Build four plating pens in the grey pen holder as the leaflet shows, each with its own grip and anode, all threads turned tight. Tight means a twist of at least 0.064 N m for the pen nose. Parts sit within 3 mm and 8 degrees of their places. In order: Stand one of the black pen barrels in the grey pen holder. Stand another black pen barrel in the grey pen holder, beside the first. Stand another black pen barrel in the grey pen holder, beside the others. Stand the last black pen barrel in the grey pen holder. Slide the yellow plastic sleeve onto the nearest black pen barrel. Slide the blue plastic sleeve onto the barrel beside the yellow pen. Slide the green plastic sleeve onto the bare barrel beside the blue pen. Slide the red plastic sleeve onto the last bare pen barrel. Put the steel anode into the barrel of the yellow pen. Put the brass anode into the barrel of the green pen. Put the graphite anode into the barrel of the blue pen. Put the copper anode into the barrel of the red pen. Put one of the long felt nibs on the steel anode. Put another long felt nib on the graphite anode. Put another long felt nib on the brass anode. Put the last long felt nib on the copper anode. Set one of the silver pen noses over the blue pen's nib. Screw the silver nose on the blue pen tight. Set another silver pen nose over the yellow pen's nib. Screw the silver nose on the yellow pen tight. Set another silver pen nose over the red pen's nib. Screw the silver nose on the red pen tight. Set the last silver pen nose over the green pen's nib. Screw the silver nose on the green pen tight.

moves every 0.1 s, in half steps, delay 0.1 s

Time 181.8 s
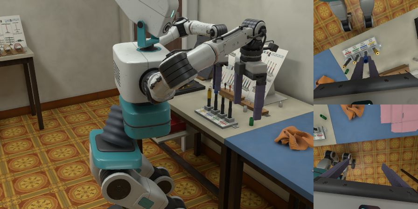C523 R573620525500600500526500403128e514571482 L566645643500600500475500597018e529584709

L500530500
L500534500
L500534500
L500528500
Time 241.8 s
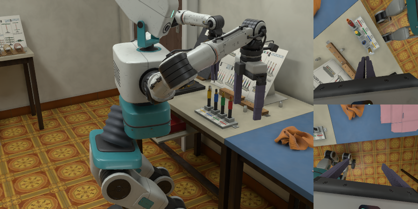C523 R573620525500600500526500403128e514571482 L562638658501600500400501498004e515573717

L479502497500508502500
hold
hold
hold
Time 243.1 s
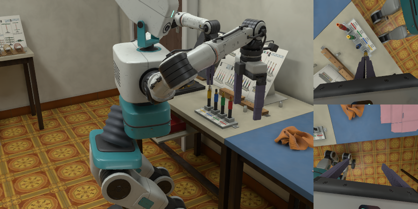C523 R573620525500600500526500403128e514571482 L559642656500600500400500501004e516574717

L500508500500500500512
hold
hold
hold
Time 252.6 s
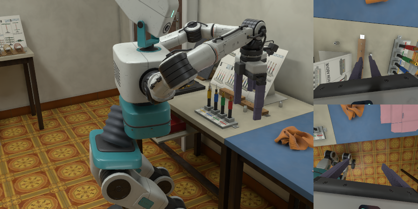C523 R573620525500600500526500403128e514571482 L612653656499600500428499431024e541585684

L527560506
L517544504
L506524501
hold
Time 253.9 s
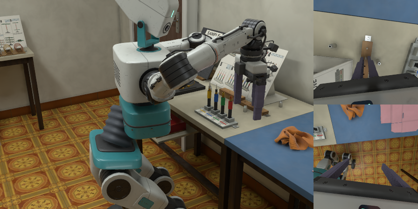C523 R573620525500600500526500403128e514571482 L616672657500600500429500430015e545598680

hold
L500500500500500500485
hold
hold
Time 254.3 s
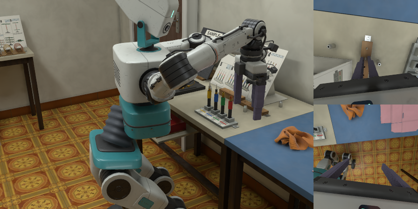C523 R573620525500600500526500403128e514571482 L616673657500600500429500430015e545599680

hold
hold
hold
L500478500
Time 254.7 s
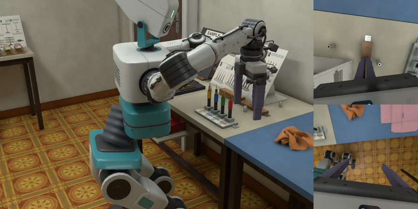C523 R573620525500600500526500403128e514571482 L616673657500600500429500430004e545599680

L495454497500502500500
L476442487500514500500
L454444476500526500500
L439444470500532500500e476442542
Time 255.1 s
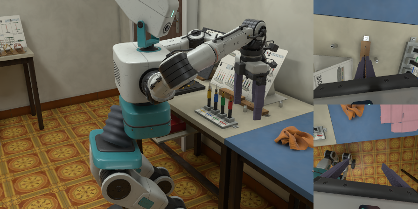C523 R573620525500600500526500403128e514571482 L614665656500600500426500433004e544593682

L435446467498534502500e473446536
L430450465498534502500
L429452466500536502500
L428452464500536502500
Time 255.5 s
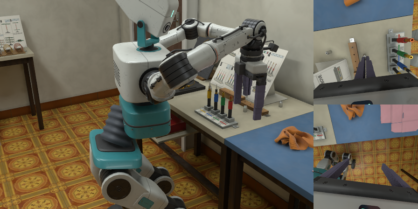C523 R573620525500600500526500403128e514570482 L601653649501600500411501454004e538582691

L428456464500534502500
L426460464501534504500
L426464464499534504500
L435470467498530502500
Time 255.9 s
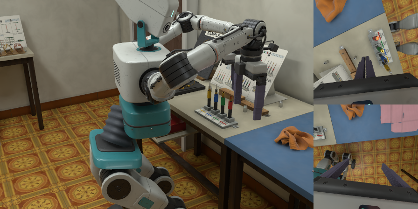C523 R573620525500600500526500403128e514570482 L585643641501600501402501479004e533575695

L444478474500526502500e484480504
L462486485500520502500
L479492495500512502500
L492498499498506502500
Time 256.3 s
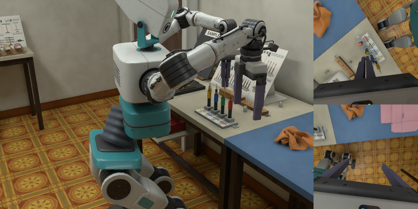C523 R573620525500600500526500403128e514571482 L573638635501600500400501499004e530570697

hold
L500500500500500500500
hold
hold
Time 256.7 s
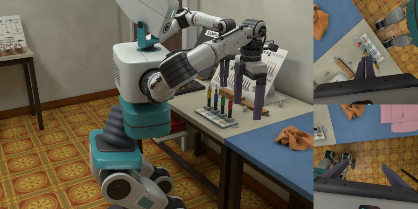C523 R573620525500600500526500403128e514571482 L572638635500600500400500501004e529571697

hold
L501510492
L500520486
L501524490
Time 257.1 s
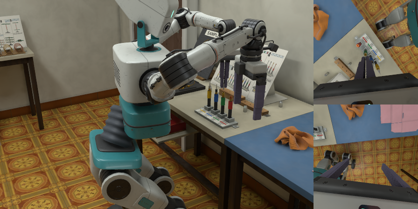C523 R573620525500600500526500403128e514571482 L572639634500600500400500501004e530571697

L499520496
hold
L500504500
hold
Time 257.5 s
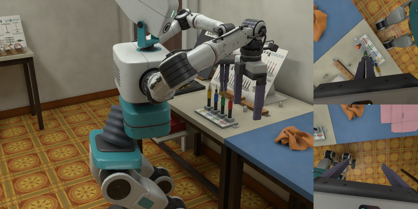C523 R573620525500600500526500403128e514571482 L572643633500600500400500501004e531572696

hold
L500502500
L500506500500500500512
hold
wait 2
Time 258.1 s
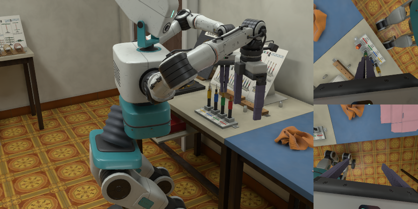C523 R573620525500600500526500403128e514571482 L572643633500600500400500501009e531573696

hold
hold
L500480500
L504460499500500500505
L526460496
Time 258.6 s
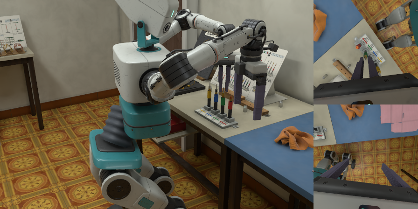C523 R573620525500600500526500403128e514571482 L572642633500600500400500501016e531572696

L550474495500498500507
L570502506496492501500
L581526519492484499500
L586540526490478497500
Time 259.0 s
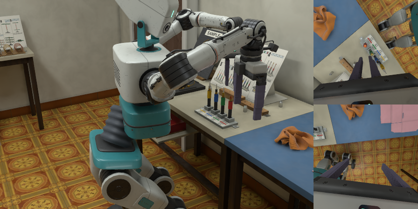C523 R573620525500600500526500403128e514571482 L582636633499600499400499498023e533573691

L585546526487474496500e520536497
L580550525485472496500e516536500
L578552525485470496500
L577556528487470494500
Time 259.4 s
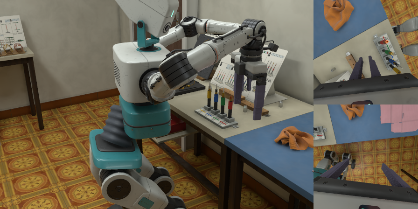C523 R573620525500600500526500403128e514571482 L600646639502599489402499480023e538581690

L574556526487472494500
L566552525487474494500
L557546520489478493500
L545536516493482493500
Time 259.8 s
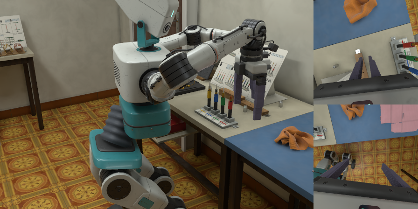C523 R573620525500600500526500403128e514571482 L615658645507598480408499460023e542592689

L532526510495488495500
L517514506497494496500
hold
hold
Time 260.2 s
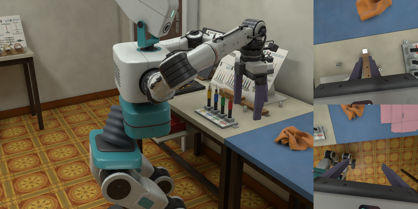C523 R573620525500600500526500403128e514571482 L622664647512597477413500451023e543597687

hold
hold
L500518500500500500492
L500534500
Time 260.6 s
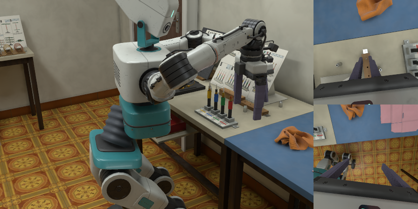C523 R573620525500600500526500403128e514571482 L622665647513596477413500451023e543597688

L498540502
L500532502
L500518500
hold
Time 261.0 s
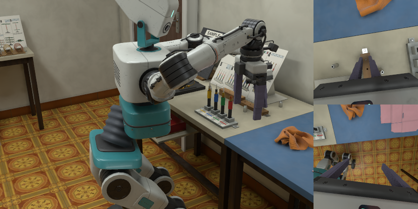C523 R573620525500600500526500403128e514571482 L622672647513597477413500451023e543600688

L500500500
hold
L500500500500500500485
hold
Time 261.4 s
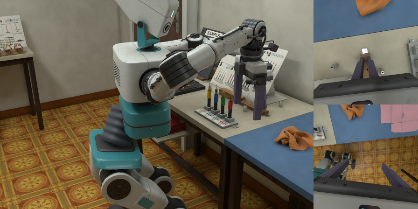C523 R573620525500600500526500403128e514571482 L622672647513597477413500451007e543601688

hold
hold
hold
L500478500
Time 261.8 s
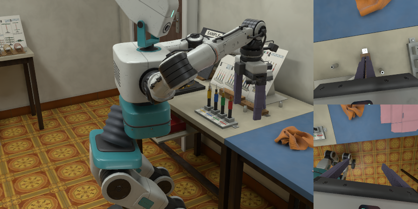C523 R573620525500600500526500403128e514571482 L622672647513597477413500451004e543601688

L496456499500502500500
L476444487500512500500
L454444474500524502500
L441444468500532502500
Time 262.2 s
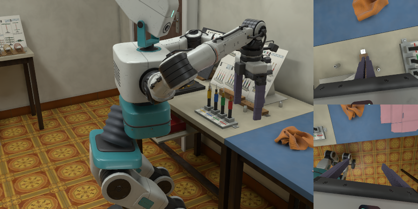C523 R573620525500600500526500403128e514571482 L617661644511597476409500459004e541594691

L435448467500536502500
L432450465500536500500
L432452463500534502500e484464512
L430454463500534502500
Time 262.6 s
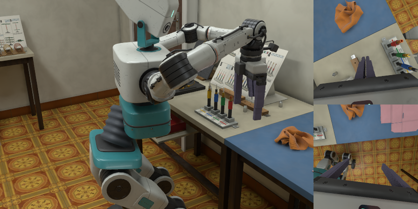C523 R573620525500600500526500403128e514571482 L605651638506597475402501482004e538589695

L430456461498536502500
L428460462498536502500
L430464463500534502500
L437470466500530502500
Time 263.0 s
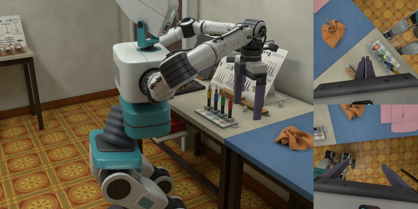C523 R573620525500600500526500403128e514571482 L589642630499597474400501508004e535583697

L445476471500526502500
L465486483500518502500
L485492492498512500500
hold
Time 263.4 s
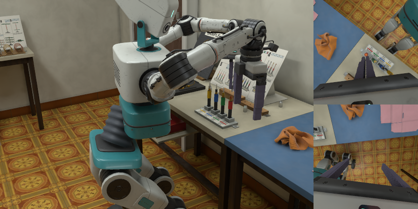C523 R573620525500600500526500403128e514571482 L580637624494597475403500525004e534580697

L498500500500502500500
L500500500
hold
hold
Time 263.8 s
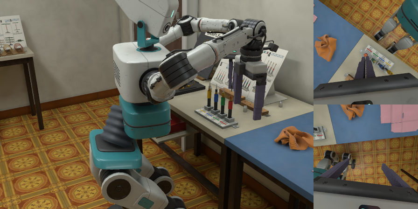C523 R573620525500600500526500403128e514571482 L579637624493597475404500527004e535580697

hold
L496504488
L493510479
L495512478
L498512486
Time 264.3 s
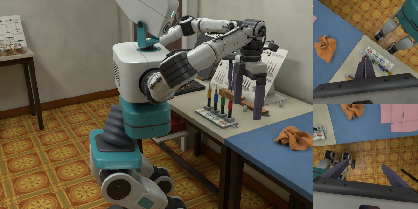C523 R573620525500600500526500403128e514571482 L579638621493597475404500527004e535581695

L499516494
L498518498
L500510500
hold
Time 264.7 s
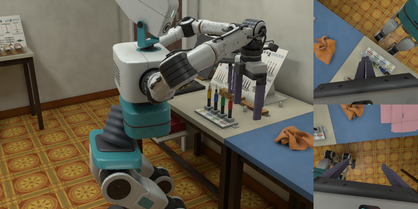C523 R573620525500600500526500403128e514571482 L578642620493597475404500527004e536582696

L500500500
hold
L500502500
L500504500
L500506500500500500512
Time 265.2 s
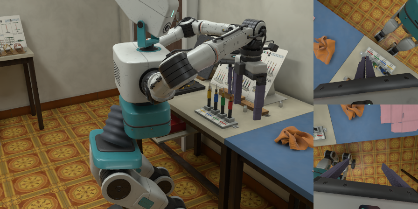C523 R573620525500600500526500403128e514571482 L578642620493597475404500527004e536582696

hold
L500502500
hold
hold
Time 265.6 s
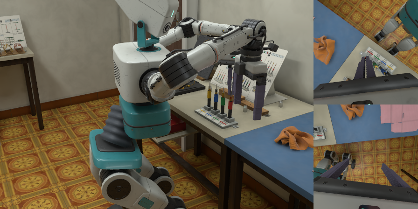C523 R573620525500600500526500403128e514571482 L578643620493597475404500527016e536582696

hold
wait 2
L500480500
L503460506500498500510
L519458524506490499500
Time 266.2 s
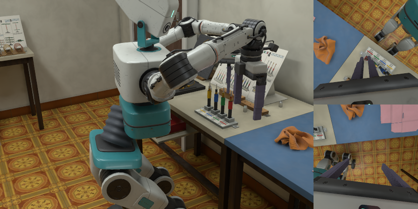C523 R573620525500600500526500403128e514571482 L579638621494597475404500526016e536581695

L539470547510480499519
L549490562514474498500e492480497
L554508569516470498500
L552526567516470498500
